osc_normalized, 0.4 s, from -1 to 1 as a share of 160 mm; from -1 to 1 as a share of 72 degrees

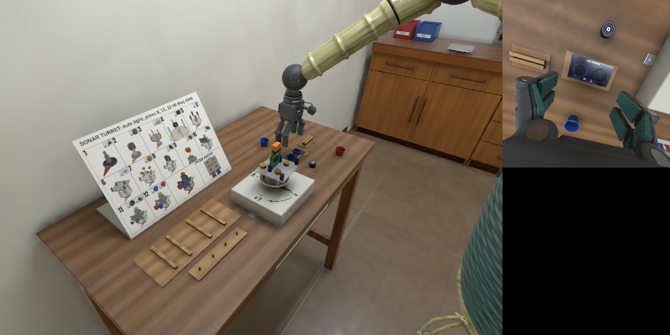R 839 -182 82, 0 1 -100, -29 96 1, 96. Base. Camera 137 490 648, 66 -46 -59, -58 -82 0

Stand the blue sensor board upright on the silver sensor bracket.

[-0.004, -0.001, -0.007, 0.000, 0.000, 0.000, -0.93, 0.000, 0.000, 0.000]
